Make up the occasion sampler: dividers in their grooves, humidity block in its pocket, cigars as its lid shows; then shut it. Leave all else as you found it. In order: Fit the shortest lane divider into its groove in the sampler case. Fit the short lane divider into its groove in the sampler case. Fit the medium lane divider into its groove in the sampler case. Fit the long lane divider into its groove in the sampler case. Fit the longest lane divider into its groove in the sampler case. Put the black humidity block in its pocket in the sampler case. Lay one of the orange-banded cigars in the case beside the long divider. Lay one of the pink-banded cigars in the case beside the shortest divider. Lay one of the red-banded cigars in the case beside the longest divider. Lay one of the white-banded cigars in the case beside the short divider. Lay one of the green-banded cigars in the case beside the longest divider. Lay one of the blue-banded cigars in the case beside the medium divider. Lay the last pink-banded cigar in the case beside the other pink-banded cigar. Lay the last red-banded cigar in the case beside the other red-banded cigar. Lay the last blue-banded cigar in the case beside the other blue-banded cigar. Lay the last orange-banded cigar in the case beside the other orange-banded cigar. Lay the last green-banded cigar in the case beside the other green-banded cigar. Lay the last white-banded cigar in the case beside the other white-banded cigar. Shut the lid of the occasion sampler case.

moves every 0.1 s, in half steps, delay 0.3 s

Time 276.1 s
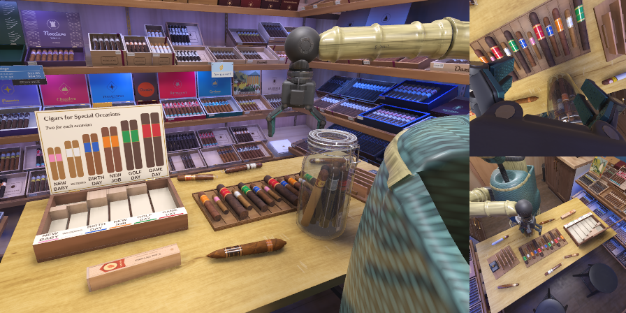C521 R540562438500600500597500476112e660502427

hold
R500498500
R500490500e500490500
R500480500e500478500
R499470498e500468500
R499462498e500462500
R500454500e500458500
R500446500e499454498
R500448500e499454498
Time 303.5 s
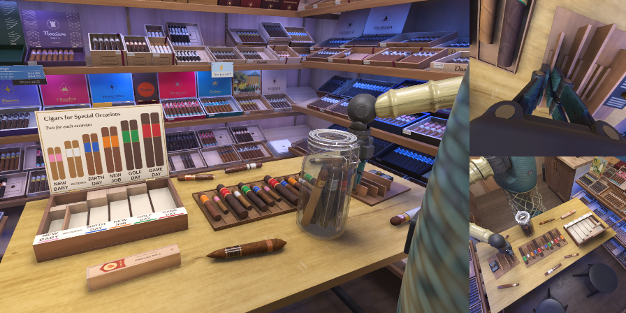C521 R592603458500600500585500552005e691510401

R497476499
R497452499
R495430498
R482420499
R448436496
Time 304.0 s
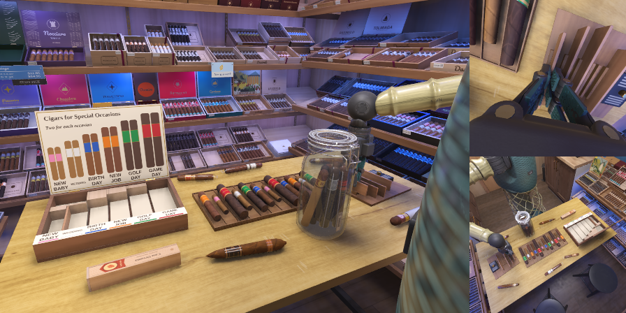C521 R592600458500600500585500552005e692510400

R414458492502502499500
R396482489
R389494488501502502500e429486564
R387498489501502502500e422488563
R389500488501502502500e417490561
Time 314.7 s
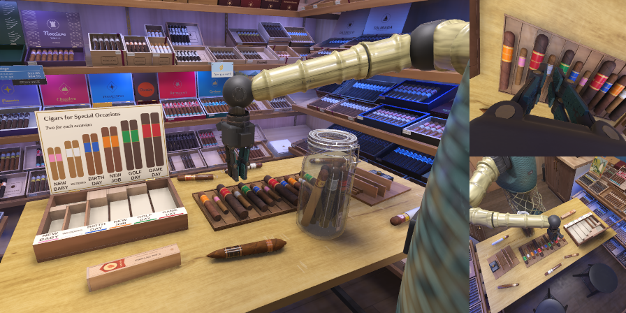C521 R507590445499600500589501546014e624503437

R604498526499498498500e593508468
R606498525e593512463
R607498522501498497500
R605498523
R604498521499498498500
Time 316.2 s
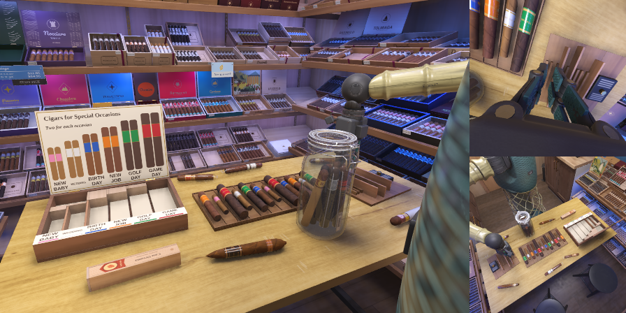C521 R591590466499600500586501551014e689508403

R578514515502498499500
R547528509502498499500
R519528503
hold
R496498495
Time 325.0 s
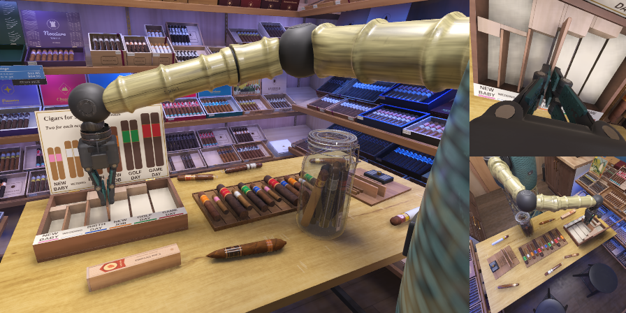C521 R420592410497600506592500540005e537507424

R502506495
R502506495497500499500
R501504497
R500506500497500499500
R500508500497500499500
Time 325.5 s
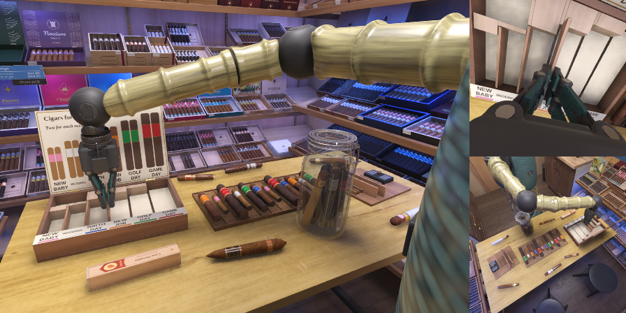C521 R420594409497600506592500540005e537508424

R500510500495500498500
R500510500495500498500
R498512501495500498500
R497510499
R497510499497500499500
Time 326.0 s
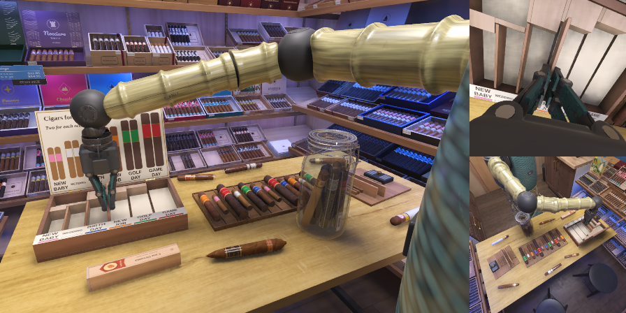C521 R420596409499600502592500540005e537510424

R498510501497500499500
R498510501497500499500
R497510499497500499500
R497510499
R500510500
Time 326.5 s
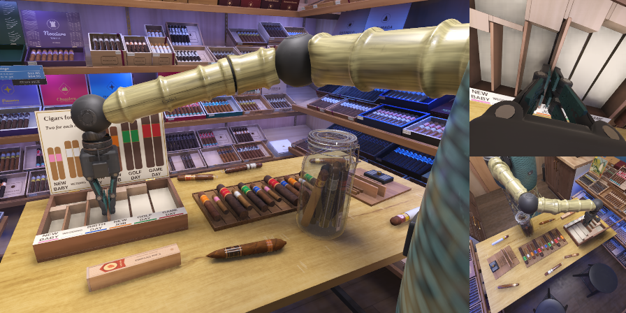C521 R420599409500600499592500540005e536512423

R500508500
R502508499
R503506501
R503502503
R505502502
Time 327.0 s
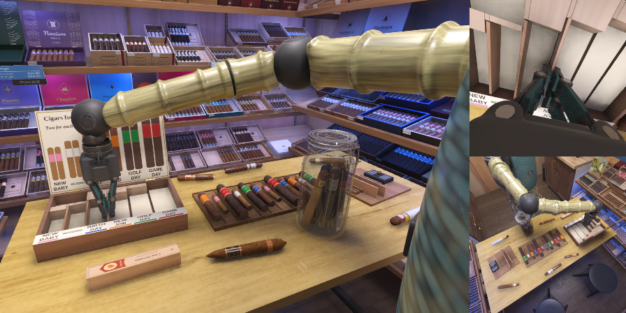C521 R419601409500600498592500540005e535514422

R504504500502500499500
R503506501504500500500
R503510501
R503510501
R503508501
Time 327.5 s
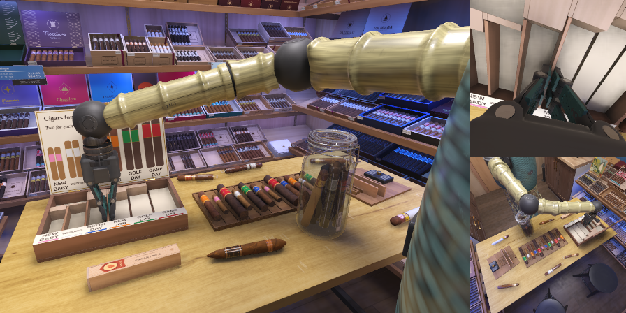C521 R419602409500600497592501540005e536514423

hold
hold
R500500500500500500500
hold
hold
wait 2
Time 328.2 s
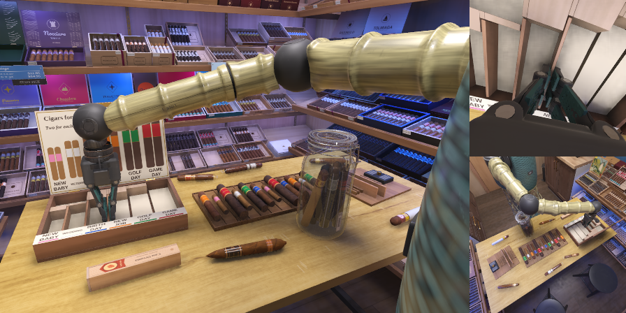C521 R419603409499600498592501540005e536515423

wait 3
R500500500500500500510
R500500500500500500508
hold
R499498498
R499494498
R500478500502500499500
R505460502
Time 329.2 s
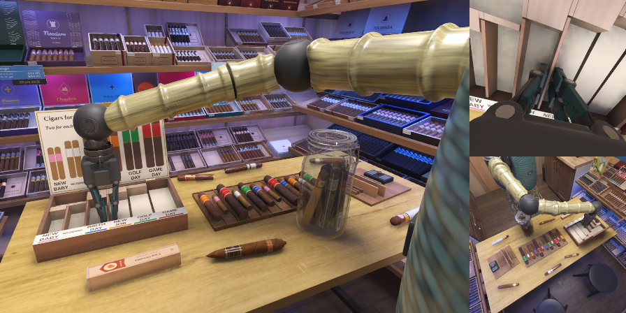C521 R419604409499600498592501540014e536515423

R524446510
R548446521
R576462537500498500500
R595486545
R603498548499498498500
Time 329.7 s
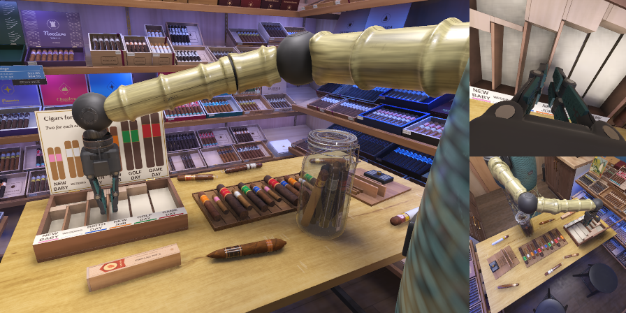C521 R421596410500600499592501540014e538510424

R603500548499496498500e603498533
R603500548
R603500548499498498500
R603500548499498498500
R600498547
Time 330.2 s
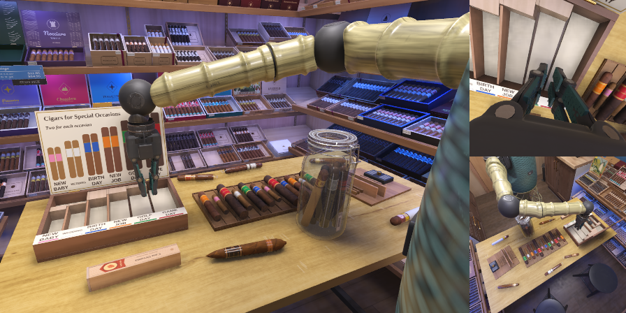C521 R445591421500600500591501542014e562505434

R600498547499498498500e602498509
R602498546e600504506
R604500545500498500500
R603498544500496500500
R605498538
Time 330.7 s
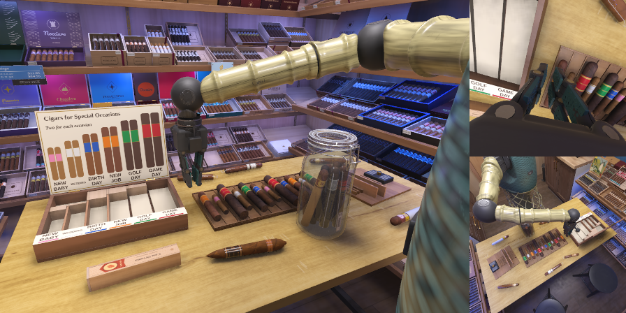C521 R475591436500600499590500544014e595504439

R605498534499498498500
R606498531499498498500e600504484
R607498527e600508480
R609498522500498500500
R609498517502496499500
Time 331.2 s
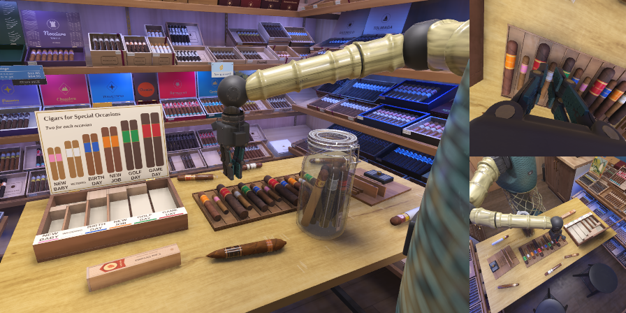C521 R504591447500600499589501546014e623503437

R610498515
R610498510499498498500
R612498507499498498500
R612498507499498498500
R612498507500498500500e594512445
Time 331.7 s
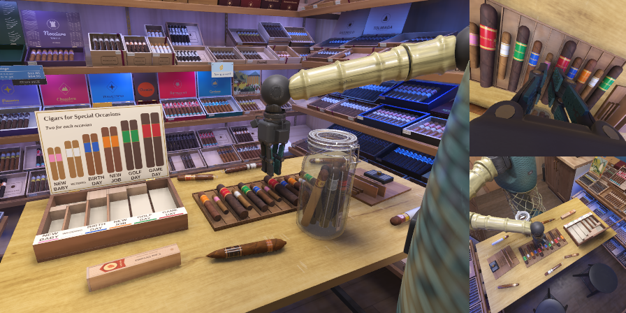C521 R530590453499600500588500548014e646504430

R612498507500498500500e593516442
R611498506499498498500
R610496508499498498500
R610498508500496500500
R611500506
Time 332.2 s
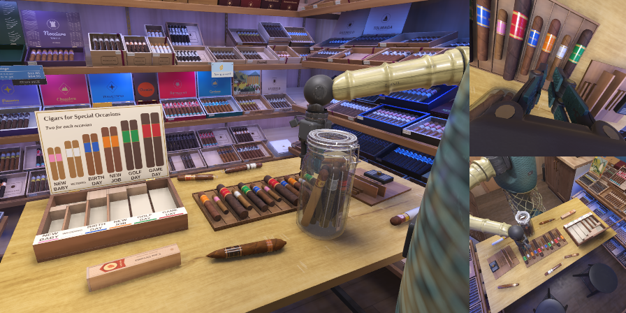C521 R564590456499600500587501550014e677507413

R608504505499498498500
R596510505
R562524504501498497500
R531532502
R511520500
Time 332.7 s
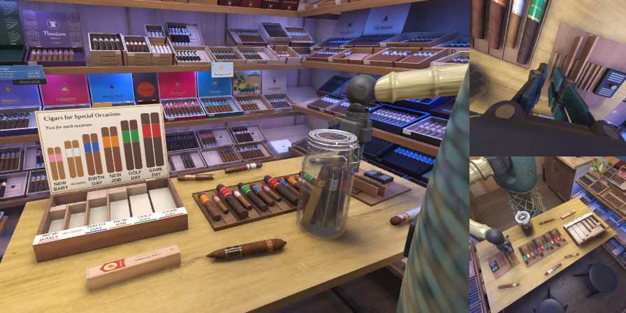C521 R591590458499600500585501552014e693510398

hold
R497498497500500500500
hold
R497502497
R497514497
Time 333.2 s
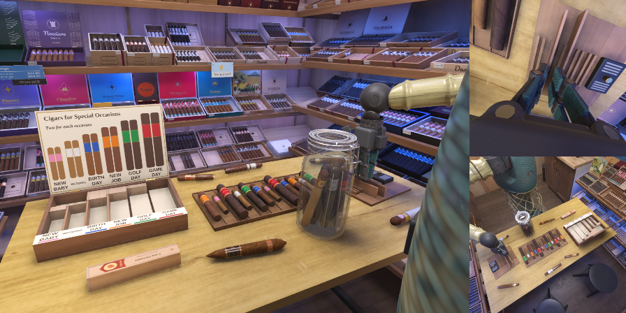C521 R601596459500600500585500553014e698511393

R497528497
R497536497
R497532499
R500518500
hold
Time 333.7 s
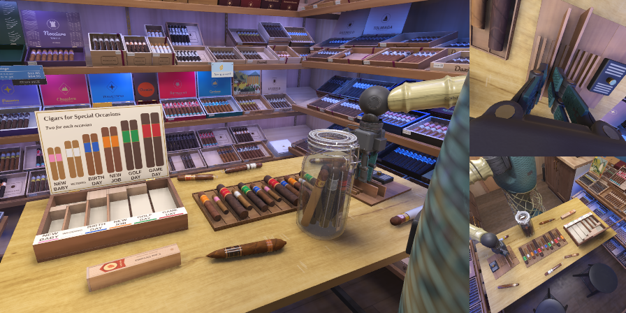C521 R600600459500600500585500553014e697511395

hold
R500500500500500500486
hold
hold
hold
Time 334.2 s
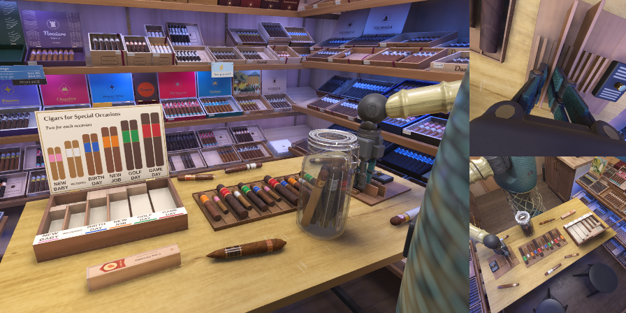C521 R600603459500600500585500553014e696511395

R497494499
R497476499
R497454497
R495432498
R484422498
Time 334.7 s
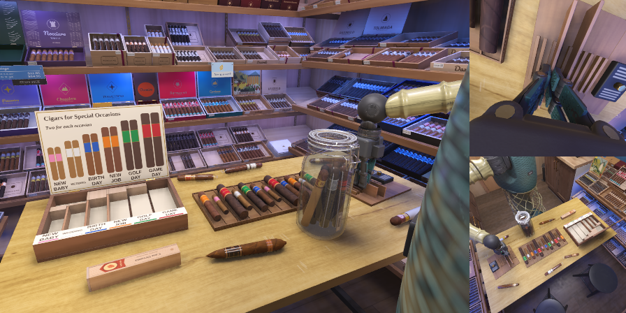C521 R600603459500600500585500553005e696511395

R454434498500502500500
R420458495
R398480495502502499500
R391494494
R391498494501502502500
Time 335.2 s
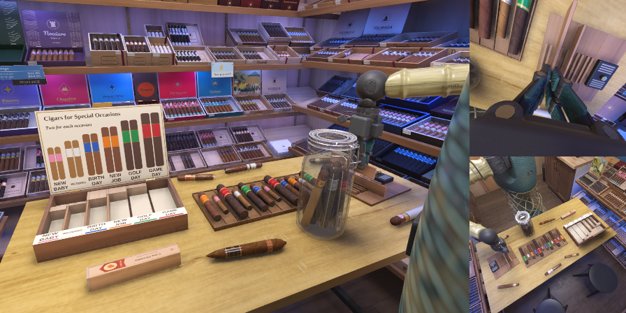C521 R591585458499600500585500552005e693510398

R391500494501504502500e427488563
R391500494e422492561
R389502494503502501500e420494557
R393500497
R394502497501502502500
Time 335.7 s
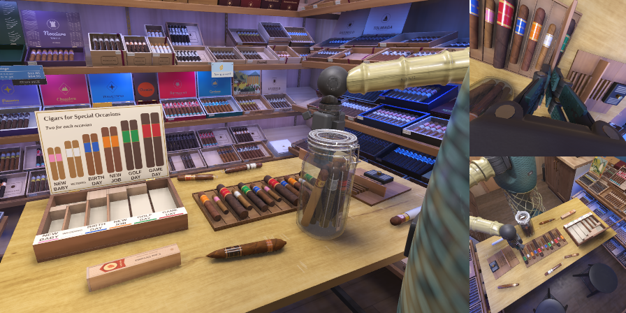C521 R561585456500600501587500550005e673505416

R391500494501504502500
R390498490
R392498485503502501500
R393500482503502501500
R394500479501502502500e404498529
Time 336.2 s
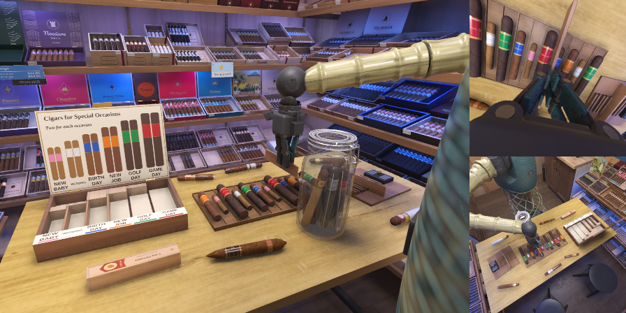C521 R535585455499600501588500548005e653503427

R394498475501502502500e404502525
R396498470503502501500e409500521
R397498465503504501500e406500518
R397500461
R398502458501502502500
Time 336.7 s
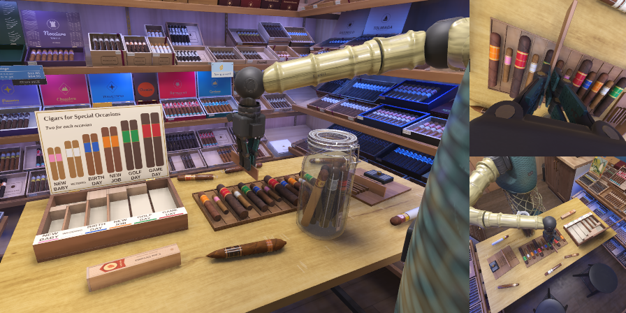C521 R504585448499600503589500546005e621502437

R400500457
R403498454503502501500
R402498452503504501500e408504497
R402498452e406510494
R403500454501502502500
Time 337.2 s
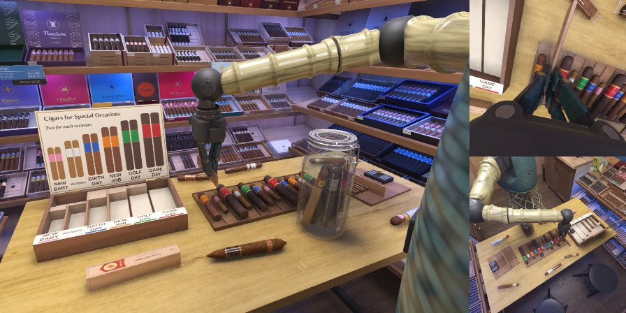C521 R479585438499600503590500544005e600501439

R401500455
R402502452501502502500
R402502452503504501500
R407504454
R418510459501502502500e425516475
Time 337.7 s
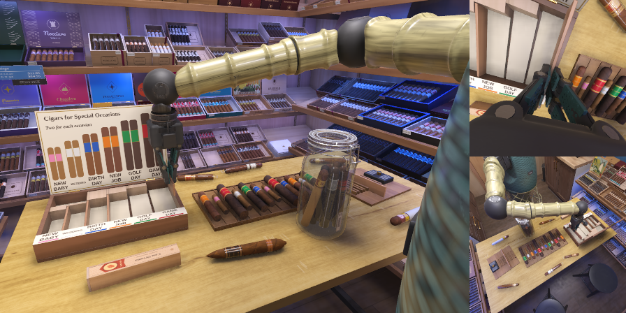C521 R450586424499600504591500542005e568502435

R443522472
R470528485501500502500
R490518496
R499506498
hold
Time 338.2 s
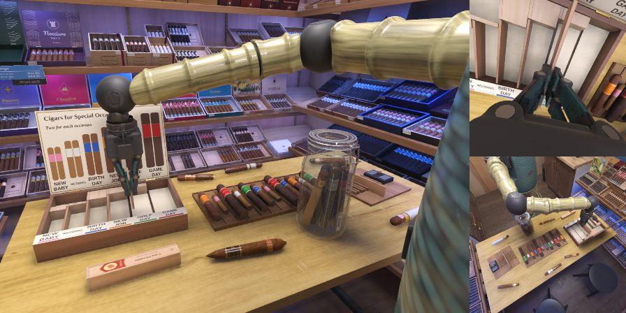C521 R432589415498600505592499540005e550505430

hold
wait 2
R500502500
R502504499
R502508499
R501508497
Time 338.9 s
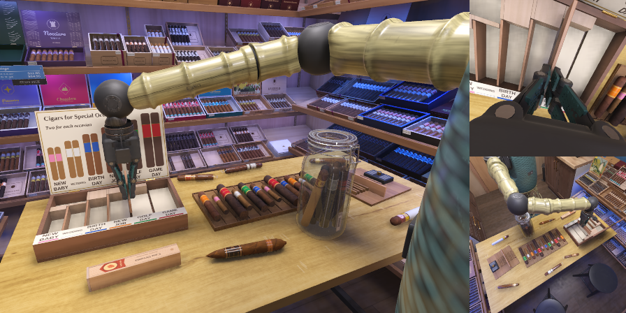C521 R431591415498600505592500540005e549506429

R501508497
R503508497
R503508497
R500506496
R500504496
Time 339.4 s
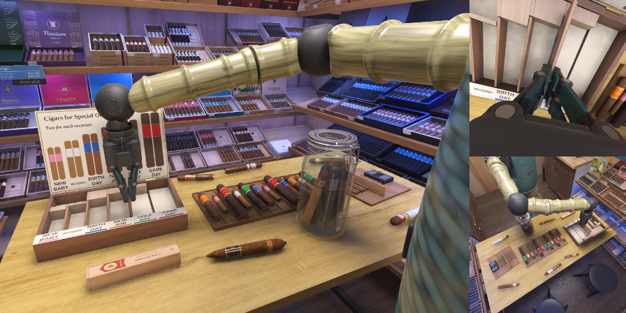C521 R432593414498600505592500540005e549507429

R500504496
R501506497498500501500
R500508500496500500500
R500510500495500498500
R500510500495500498500
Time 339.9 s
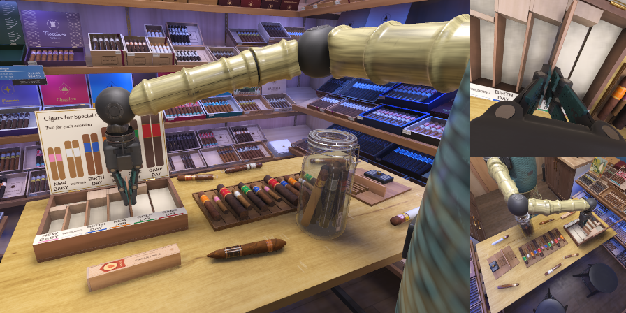C521 R432594414498600505592500540005e549508429

R498510501497500497500
R498512501497500497500
R497512499497500499500
R497510499497500499500
R498508501497500499500
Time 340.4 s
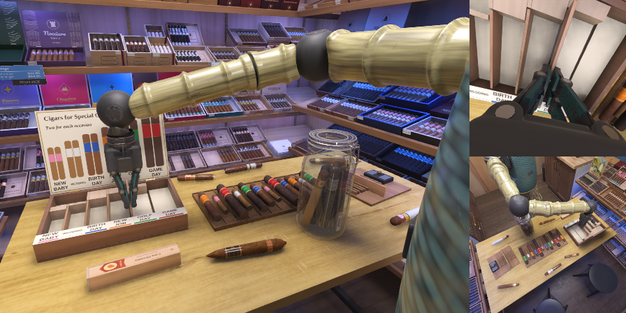C521 R432597414500600501592500540005e548510429

R498510501
R499510498
R499510498
R499508498
R500506500
